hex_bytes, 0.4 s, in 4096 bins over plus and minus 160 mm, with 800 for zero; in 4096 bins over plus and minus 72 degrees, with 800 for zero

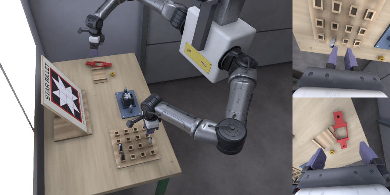R -237 895 1179, 0 100 0, 11 0 99, 94. L 76 927 632, 0 100 0, -27 0 96, 23. Camera 1034, 5 75 66, 100 -7 0

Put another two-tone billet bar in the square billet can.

8008018008008008000037E76D48E97F9803801C0F
